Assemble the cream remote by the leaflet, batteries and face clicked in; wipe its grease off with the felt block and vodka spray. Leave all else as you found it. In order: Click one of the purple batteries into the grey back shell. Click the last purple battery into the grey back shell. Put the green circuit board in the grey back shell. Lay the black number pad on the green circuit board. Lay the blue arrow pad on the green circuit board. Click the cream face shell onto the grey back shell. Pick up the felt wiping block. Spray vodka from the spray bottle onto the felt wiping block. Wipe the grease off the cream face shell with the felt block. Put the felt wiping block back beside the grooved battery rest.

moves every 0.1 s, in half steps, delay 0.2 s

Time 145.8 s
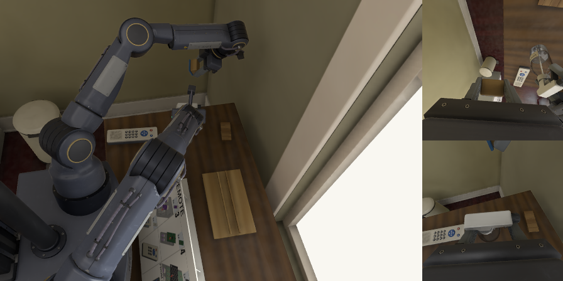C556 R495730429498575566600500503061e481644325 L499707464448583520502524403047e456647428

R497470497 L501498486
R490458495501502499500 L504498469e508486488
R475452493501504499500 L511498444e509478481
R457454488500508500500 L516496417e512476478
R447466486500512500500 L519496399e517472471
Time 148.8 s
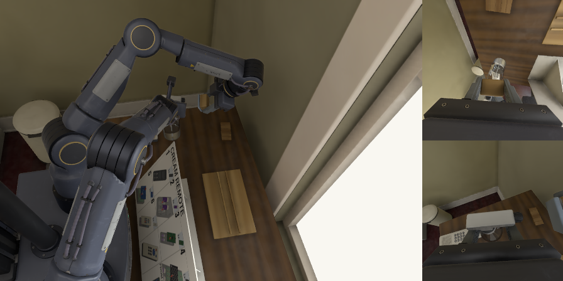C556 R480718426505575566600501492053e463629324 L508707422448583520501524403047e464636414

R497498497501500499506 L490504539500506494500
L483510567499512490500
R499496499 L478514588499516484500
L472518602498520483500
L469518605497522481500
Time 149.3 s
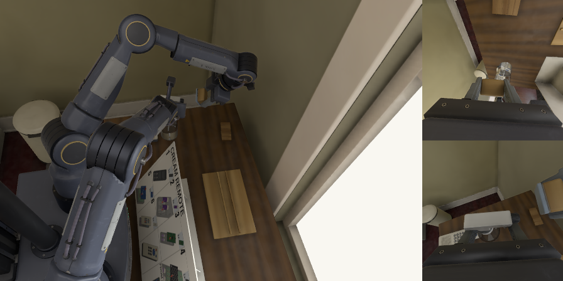C556 R480718426505574567600500492064e463629324 L506710435455586523496524403047e457635418

L466520605497524479500
L463522602495524477500
R499496496500500500496 L458524599492526477500
R500498497 L453526594491528476500
R508498500500498500500 L450526581491530476500
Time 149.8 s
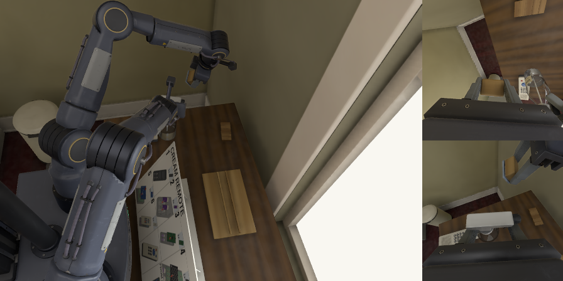C556 R480718426505574567600500492062e463629324 L497716463477594525480521404047e440633426

R518500502500494500500 L446526571488530475500
R534504504500492500500 L444526560487530477500
R546510506500490500500 L441526548485530478500
R553520508503488500500 L439528534485530478500
R552528509503488500500 L437528520484530479500
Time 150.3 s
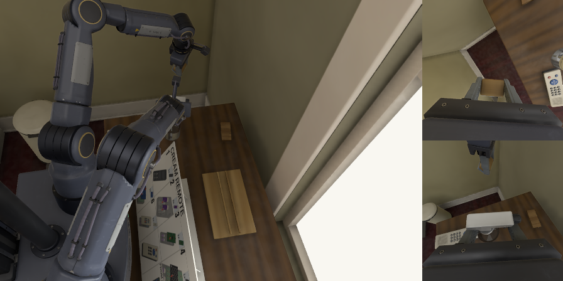C556 R488720428501575566600500498062e471633324 L481724482505599516457517411047e421634431

R537536504 L433528504482530481500
R517536501500496500500 L431528493481530482500
R501530499 L427526480479530484500
R499520499 L424528467479530484500
L421528453478530485500
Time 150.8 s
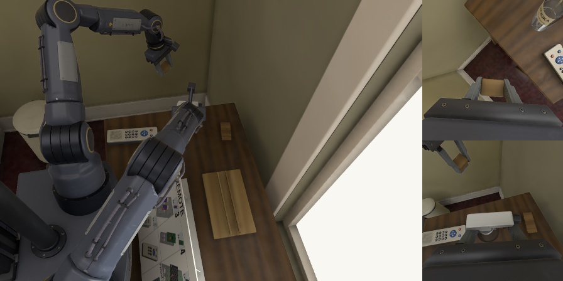C556 R495729430498574567600500504062e481643325 L466731482522598498439512422047e401641434

R500504494 L419528441477530486500
L418530429476530489500
R499504496500500500500 L419528420476528489500
L422526415478526491500
L420526410479526492500
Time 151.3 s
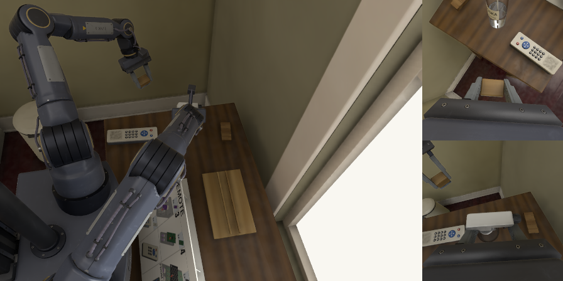C556 R495729430498574568600500504062e481644325 L446739467530591472422507438047e382648432

L426524408480524493500
L429526405480522496500
L432526408482520498500
L439524415485518498500
L455522433487514498500
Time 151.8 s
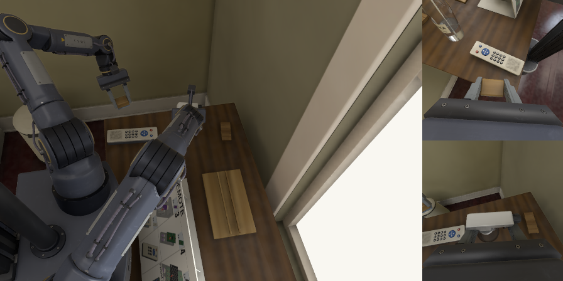C556 R495729430498574568600500504062e482644325 L427746443527583451411502455047e369651425

L471518456492510500500
L484510477
L495502491
hold
hold
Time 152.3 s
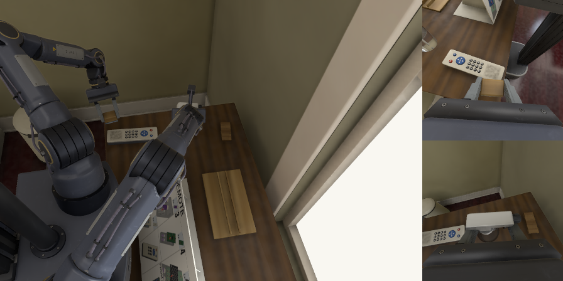C556 R495729430498574568600500504062e482644325 L420750433523579444408500461047e365653423

hold
hold
L500498500
hold
hold
hold
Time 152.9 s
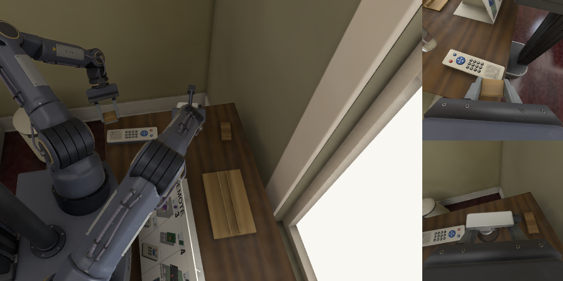C556 R495729430498574568600500504062e482644325 L420750433523579444408500461047e365653423

R499504496500500500517
hold
hold
hold
hold
hold
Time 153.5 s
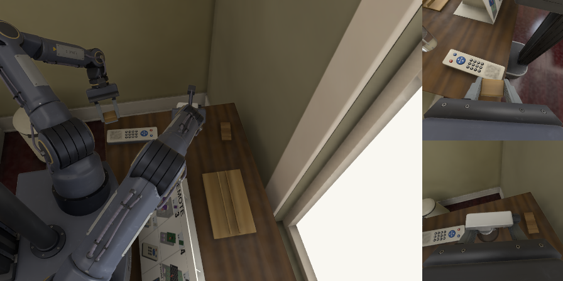C556 R495730429497574568600500504077e482645325 L420750433523579444408500461047e365653423

R499492493
R499482484
R501466469
R501448453
R495432442
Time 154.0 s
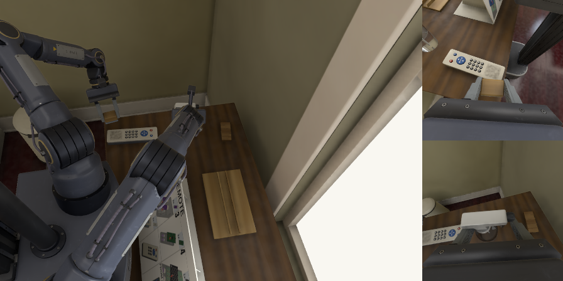C556 R495728428498574568600500504079e482641322 L420750434523579444408500461047e365653423

R486422434497500500500
R463432447494498500500
R429446473493494501500
R401474499492492500500e439468510
R393504514490492498500
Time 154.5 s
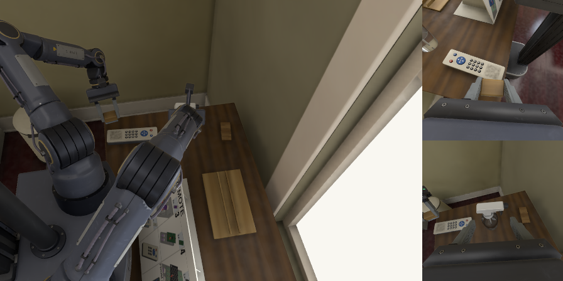C556 R490712414497575566600500504079e476624311 L420750433523579444408500461047e365653423

R399534520492492500500
R411556522492494500500
R426574519494496500500
R437586517496496498500
R453594514497496500500
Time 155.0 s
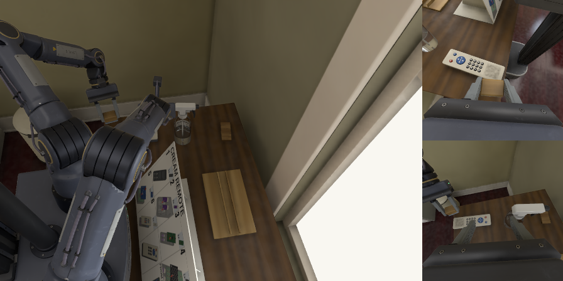C556 R465718419494580560599500511079e462626322 L420750433523579444408500461047e365653423

R466598510497498500500
R476602506
R484598504500498500500
R491584502500498500500
R497562500
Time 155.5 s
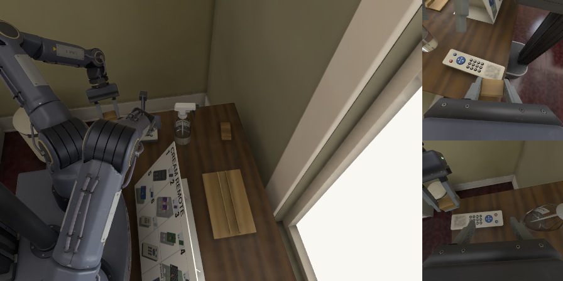C556 R455743422493582557599500513079e459641334 L420750433523579444408500461047e365653423

R499536499
R499514496
hold
R499498499
hold
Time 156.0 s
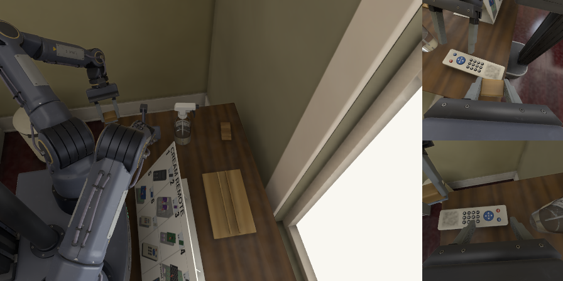C556 R454755423492582557599500513079e461648337 L420750433523579444408500461047e365653423

R498504504500500500472
R498514513
R498524518 L502502493
R499526514 L508508485
R500524506 L515516470499500499500
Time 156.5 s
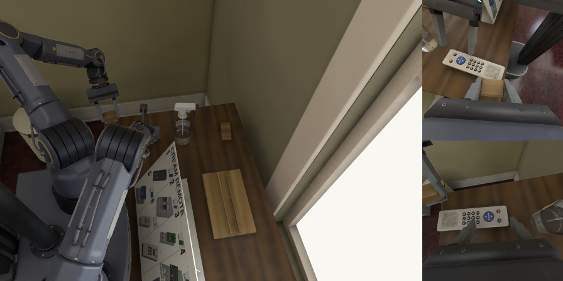C556 R454757425492582557599500513065e460651339 L420750433523579444408500461047e365653423

R499522501 L522524458
R499514499 L520528460
R499510496 L515530472
L506526486
R499510496497500500500 L502520496
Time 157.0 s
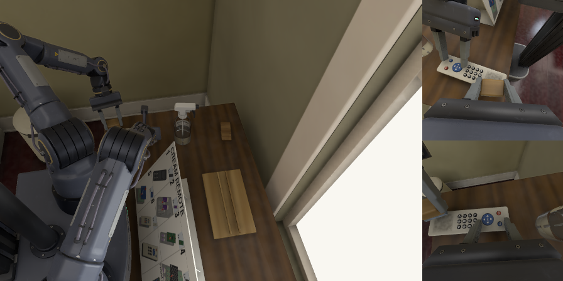C556 R454761427492581558599500513051e460655341 L424756426524579443408500461047e365656425

L503512494
L508504485
L511504471
L509504459
L500504465
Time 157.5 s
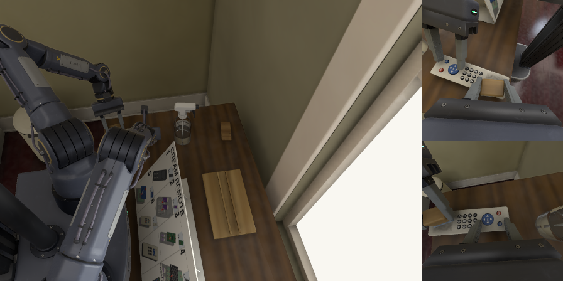C556 R454762427492581558599500513051e460655341 L425759423524579443408500461047e365658425

L493504477
L487504498
L488504519
L490504534
L499504534
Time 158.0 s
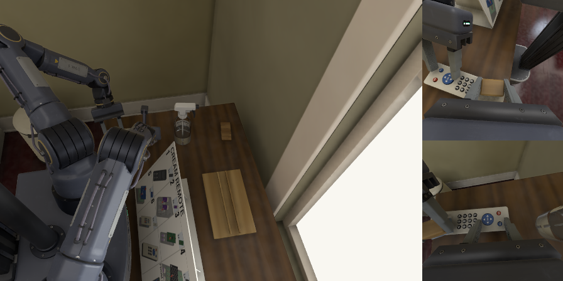C556 R454762427492581558599500513051e460655341 L425759419524579443408500461047e364657424

L506504519
L510504496
L511504476
L509504462
L500504465
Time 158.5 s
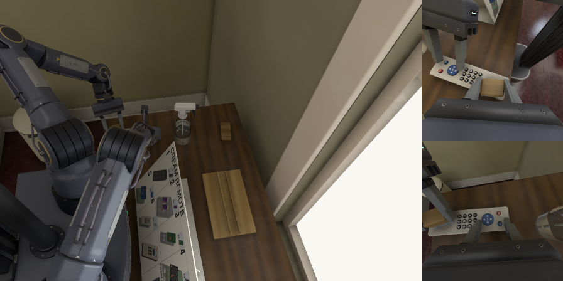C556 R454762427492581558599500513050e460655341 L425759423524579443408500461047e365658425

L493504477
L489504500
L489504521
L492504532
L499504534
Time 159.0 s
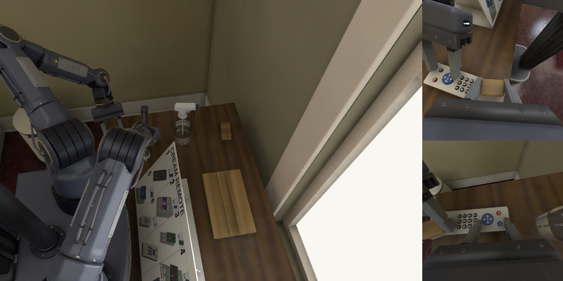C556 R454762427492581558599500513050e460655341 L425759419524579443408500461047e364657424

L505504520
L509504498
L511504476e504496502
L509504462e501494499
L502504463e499492496
